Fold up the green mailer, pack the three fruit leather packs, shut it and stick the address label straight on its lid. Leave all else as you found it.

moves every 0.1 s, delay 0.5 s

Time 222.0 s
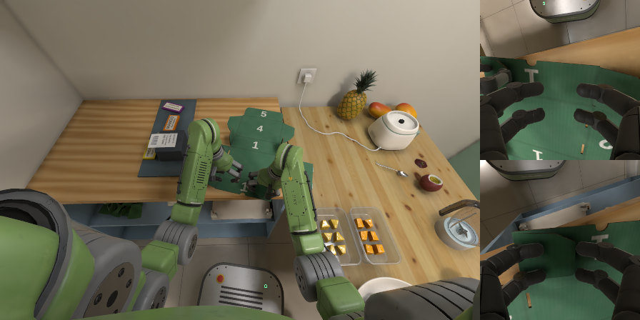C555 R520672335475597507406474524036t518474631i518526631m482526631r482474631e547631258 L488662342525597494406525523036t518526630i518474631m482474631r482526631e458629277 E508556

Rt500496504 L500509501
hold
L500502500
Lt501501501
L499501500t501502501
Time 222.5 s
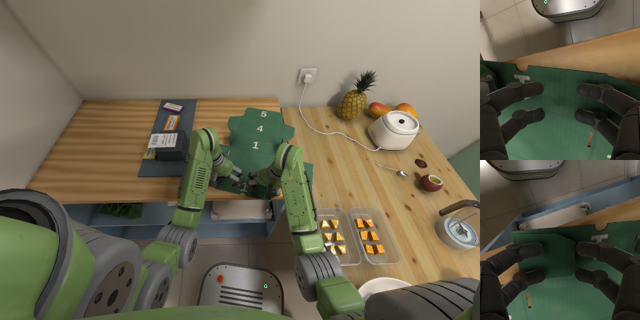C555 R520672335475597507406474524037t518474631i518526631m482526631r482473630e547631258 L489672342527596493407528523036t518526630i518474631m482474631r482527631e457634275 E508556

Rt500495504 L495493501500500500500
L488484503501500501500
L479478507501500502500
L470478508500500503500t499500500
L464483510500500503500t499499500
L462491510
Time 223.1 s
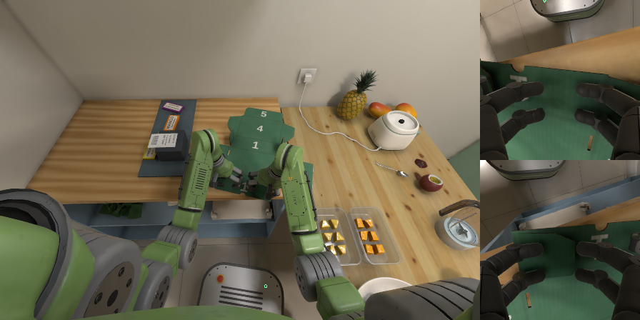C555 R520672335475596507406474523037t518474631i518526631m482526631r482473630e547631258 L489673342527596493407527523036t519525630i518474631m482474631r482527631e457634275 E508556

L465504509
L470515508
L483523505500500500500
L496524502
L505516499500500500500
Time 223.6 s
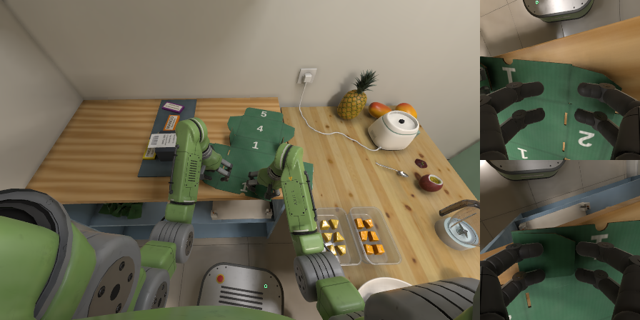C555 R520672335475596507406474524037t518474631i518526631m482526631r482473631e547631258 L476663346523597495406524523037t518527631i518474631m482474631r482527631e455629277 E508556

Rr500493504 L510506498
L513501497
L514498496
L513492497500500502500
L513486498501500503500
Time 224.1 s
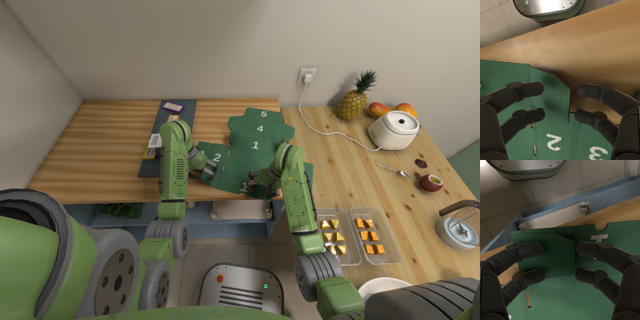C555 R520672335475597507406474524037t518473631i518526631m482526631r482473631e547631257 L464670349523597494406524523037t518526631i518474631m482474631r482527631e452631279 E508556

Rr500494504 L514483497501500503500
L516483496500500502500
L520485496
L523488495
L524493495500500499500t501500499
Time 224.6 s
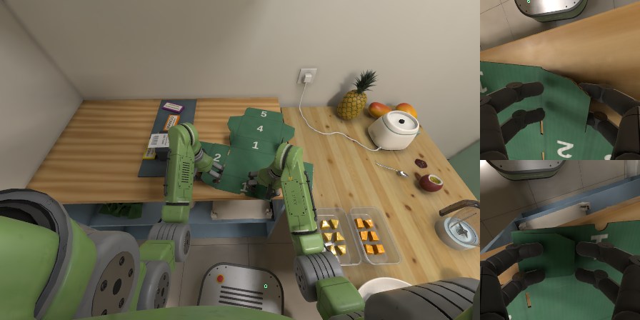C555 R520672335475597507406474524037t518473631i518526631m482526631r482473631e547631258 L470670347522597494406523524037t518526631i518474631m482474631r482527631e453632277 E508556

L523497495499500497500
Rt500495503 L520503496499500495500
L516508497499500495500t500499499
L510512498499500496500
Rt500496503 L504515499499500497500t500499500
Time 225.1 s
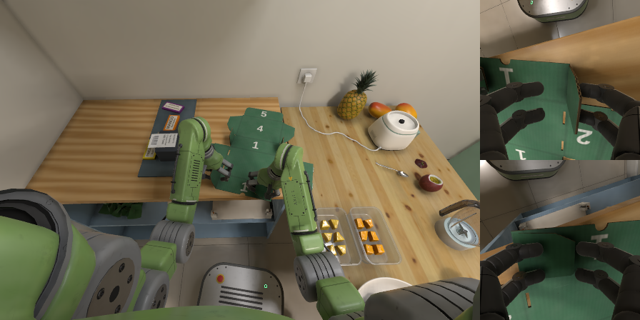C555 R520672335475597507406474524037t518474631i518526631m482526631r482473631e547631257 L479662345519598495405520524037t518527631i518474631m482474631r482527631e456628277 E508556

L501517500
L500517500
L500516501
Rr500494504 L499514500
L500508500
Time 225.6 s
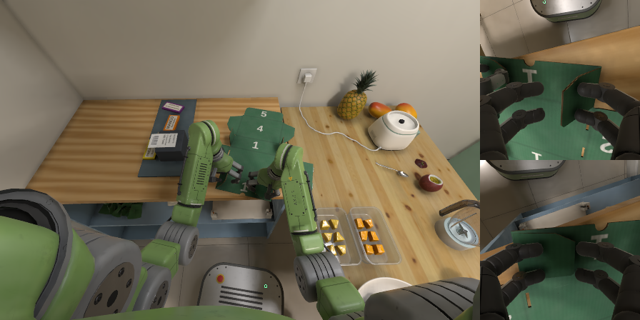C555 R520672335475596507406474524037t518473631i518526631m482526631r482473631e547631257 L489664343525597494406526523037t519527630i518474631m482474631r482527631e458632276 E508556

L500504500
Lt499502502r500502502
Rr500495504
R500508499t500493503i500503500m500503500r500491504 L501503500t499506503i500497500m500497500r500506503
R499501499t500492503r500491503 L501498500t500512506i500491504m500491504r500513507
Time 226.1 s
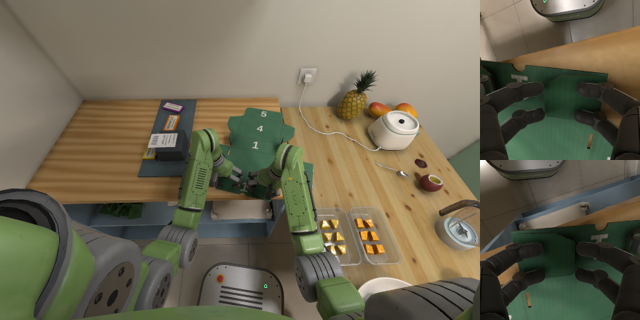C555 R520672335475596507406474524037t518474630i518526631m482526631r482473631e547631257 L489672343527596494407527523036t519525629i518474631m482474631r482525630e457635275 E508556

R499493500t500491503r500490503 L501491500t500519512i500490510m500489510r500520513
R503484499500500499500 L497483501500501502500t500520512i500488511m500488511r500519513
R508475497499500496500t500497500i500499499m500499499r500496501 L492478501501501505500t500513508r500520511
R514473494498500494500t500506498i500493498m500493498r500508498 L485474501502500506500t500501502r500514506
R519475496499500493500t500511496i500488496m500488496r500516495 L482475504502500506500t500496501r500499501
R521485510499500495500t500512495i500487495m500487495r500518493 L488484513501500505500t500496500r500491498
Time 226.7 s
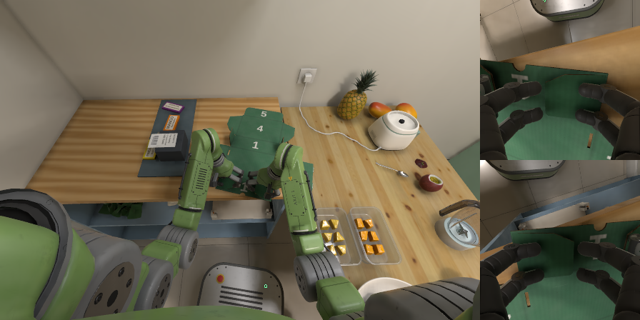C556 R519671335474596507406474523043t518469632i518529631m482529631r482470632e547631257 L489671342526596494407527523046t518531633i518469633m482469633r482530633e457635275 E508556

R522495525t500500499i500506502m500506502r500500499 L496493522501500504500t500497500r500489497
R529501532499500498500 L502499529501500504500
R536503530 L505501531501500505500
R542505520500500497500i500505501m500505501 L511501529501500505500
R547505509500500497500 L516501524502500505500
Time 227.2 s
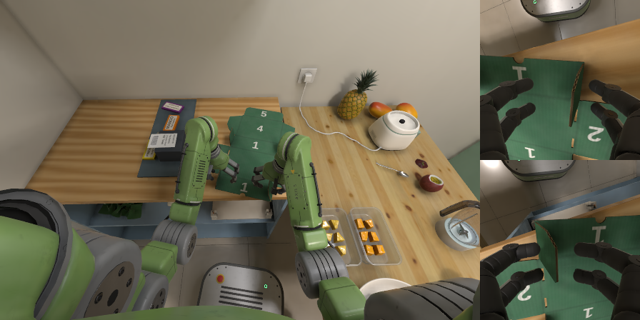C556 R526660334483598505405482524033t518472631i518521628m482521628r482474631e547626259 L483660344518598496405518524068t518543643i518459642m482459642r482550646e457628276 E508556

R548506503500500497500 L522502518503500505500
R549508502500500497500 L527505514503500505500
R548511503500500497500 L528509512502500505500
R544514503 L526513510501500504500
R530518502 L518515506
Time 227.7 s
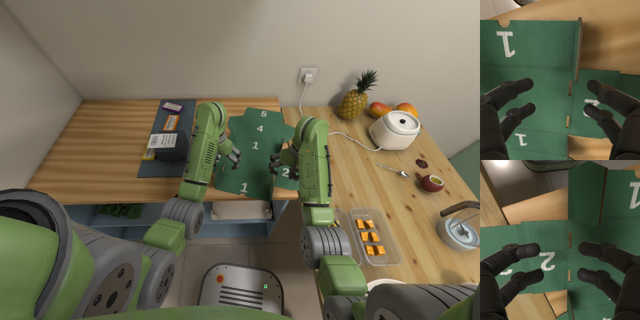C556 R545661347486599503404486524043t518470631i518529631m482529631r482471631e550621270 L485660359509599497404510524066t518541643i518459642m482459642r482541643e461623288 E508556

R514519500501500500500 L509513501501500501500
R504511499 L502507498
R500503498
L499500499501500499500
R499499499500500500500
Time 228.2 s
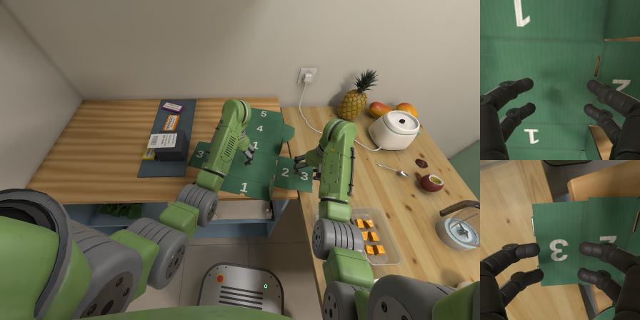C556 R570667349489599502404489524043t518470631i518530631m482530631r482471631e558621274 L498665367500600499403501525066t518541643i518459642m482459642r482541643e470621297 E508556

hold
hold
hold
R500503499 L500504498
R500506499500501501500 L500509497
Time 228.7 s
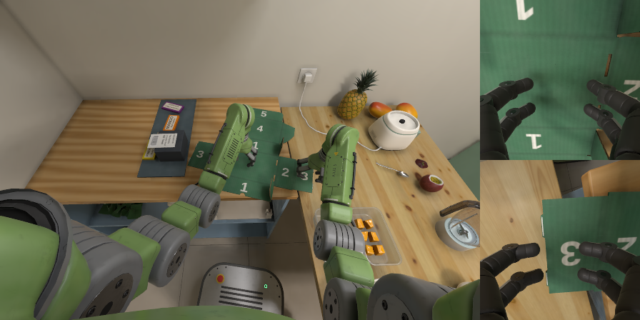C556 R572672349489599503404489524043t518470631i518530631m482530631r482471631e559623273 L500668367500600500403500525066t518541643i518459642m482459642r482541643e471621297 E508556

R498507499 L500511498
R496506500 L500510499
R495504500 L500508499
R494502501 L499510498499500500500
R493501502
